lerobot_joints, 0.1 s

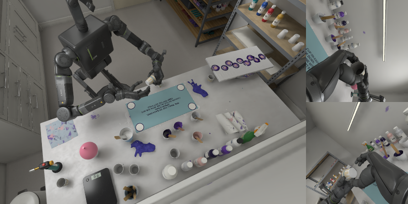R joints 47 43 -48 116 27 -19 121, 520 -31 303, 15 99 0, 99 -15 6, 52, tips 15 13 124, 24 81 125, 6 81 125, -10 40 66, -21 39 60. L joints 35 28 -25 105 88 -35 78, 530 37 301, -3 -95 32, -93 14 34, 36, tips 15 -20 124, 24 -71 125, 6 -72 125, -10 -41 58, -21 -41 52. Torso joints 255. Base. Camera 879 -427 1097, -28 37 -89, 80 59 0
{"right_j1.pos": 46.6, "right_j2.pos": 43.4, "right_j3.pos": -47.6, "right_j4.pos": 116.1, "right_j5.pos": 26.7, "right_j6.pos": -19.1, "right_j7.pos": 120.6, "right_grip.pos": 55, "right_thumb_x.pos": 15.2, "right_thumb_y.pos": 13.3, "right_thumb_z.pos": 124.2, "right_index_x.pos": 23.7, "right_index_y.pos": 80.6, "right_index_z.pos": 125.1, "right_middle_x.pos": 6.3, "right_middle_y.pos": 80.9, "right_middle_z.pos": 125.4, "right_ring_x.pos": -9.8, "right_ring_y.pos": 40.0, "right_ring_z.pos": 66.2, "right_little_x.pos": -21.2, "right_little_y.pos": 39.4, "right_little_z.pos": 60.0, "left_j1.pos": 34.8, "left_j2.pos": 27.9, "left_j3.pos": -24.5, "left_j4.pos": 105.0, "left_j5.pos": 87.9, "left_j6.pos": -34.9, "left_j7.pos": 78.1, "left_grip.pos": 38, "left_thumb_x.pos": 15.3, "left_thumb_y.pos": -20.0, "left_thumb_z.pos": 124.2, "left_index_x.pos": 23.9, "left_index_y.pos": -71.1, "left_index_z.pos": 124.9, "left_middle_x.pos": 6.3, "left_middle_y.pos": -71.7, "left_middle_z.pos": 124.7, "left_ring_x.pos": -10.3, "left_ring_y.pos": -41.3, "left_ring_z.pos": 57.7, "left_little_x.pos": -21.4, "left_little_y.pos": -41.0, "left_little_z.pos": 52.0, "t1.pos": 254.9, "forward.pos": 0.0, "left.pos": 0.0, "turn_left.pos": 0.0}

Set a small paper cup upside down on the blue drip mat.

{"right_j1.pos": 46.9, "right_j2.pos": 38.3, "right_j3.pos": -47.5, "right_j4.pos": 114.9, "right_j5.pos": 24.6, "right_j6.pos": -22.4, "right_j7.pos": 119.9, "right_grip.pos": 55, "right_thumb_x.pos": 15.3, "right_thumb_y.pos": 13.1, "right_thumb_z.pos": 124.2, "right_index_x.pos": 23.7, "right_index_y.pos": 80.8, "right_index_z.pos": 125.0, "right_middle_x.pos": 6.3, "right_middle_y.pos": 81.0, "right_middle_z.pos": 124.7, "right_ring_x.pos": -9.8, "right_ring_y.pos": 40.0, "right_ring_z.pos": 65.8, "right_little_x.pos": -21.4, "right_little_y.pos": 39.5, "right_little_z.pos": 59.6, "left_j1.pos": 34.8, "left_j2.pos": 27.9, "left_j3.pos": -24.5, "left_j4.pos": 105.0, "left_j5.pos": 87.9, "left_j6.pos": -34.9, "left_j7.pos": 78.1, "left_grip.pos": 23, "left_thumb_x.pos": 15.4, "left_thumb_y.pos": -25.7, "left_thumb_z.pos": 123.3, "left_index_x.pos": 23.7, "left_index_y.pos": -68.7, "left_index_z.pos": 124.5, "left_middle_x.pos": 6.2, "left_middle_y.pos": -68.5, "left_middle_z.pos": 123.8, "left_ring_x.pos": -10.5, "left_ring_y.pos": -41.5, "left_ring_z.pos": 57.6, "left_little_x.pos": -20.6, "left_little_y.pos": -40.2, "left_little_z.pos": 52.5, "t1.pos": 254.9, "forward.pos": 0.0, "left.pos": 0.0, "turn_left.pos": 0.0}
